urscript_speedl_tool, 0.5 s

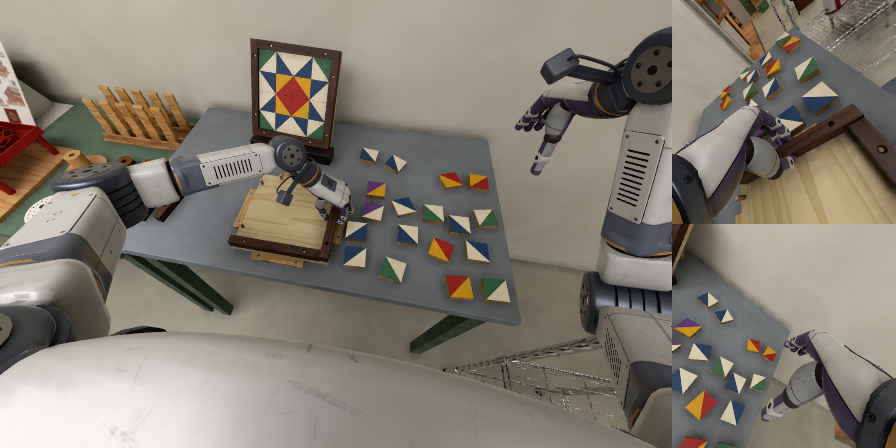R 351 322 378, 0 100 0, 19 0 98, 96, tips 15 -12 123, 21 106 124, 4 106 125, -13 107 122, -28 104 102. L -6 585 398, 0 100 -1, -99 0 16, 17, tips 15 -28 124, 24 -60 126, 6 -61 125, -10 -43 56, -22 -42 51. Base. Head 11 57. Camera 1427, 0 84 54, 100 0 0

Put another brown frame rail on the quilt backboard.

speedl(in_tool([0.000, 0.000, 0.000, 0.00, 0.00, 0.00]), a=5) # right
rq_move(0) # right
set_thumb([0.000, 0.000, 0.000]) # right
set_index([0.000, 0.000, 0.000]) # right
set_middle([0.000, 0.000, 0.000]) # right
set_ring([0.000, 0.000, 0.000]) # right
set_little([0.000, 0.000, 0.000]) # right
speedl(in_tool([-0.001, 0.000, 0.010, 0.00, 0.00, 0.00]), a=5) # left
rq_move(211) # left
set_thumb([-0.002, 0.030, 0.007]) # left
set_index([0.004, -0.018, 0.005]) # left
set_middle([0.001, -0.010, 0.003]) # left
set_ring([0.000, 0.000, 0.000]) # left
set_little([0.000, 0.000, 0.000]) # left
set_base([0.000, 0.000, 0.000])
set_head([0.00, 0.00])
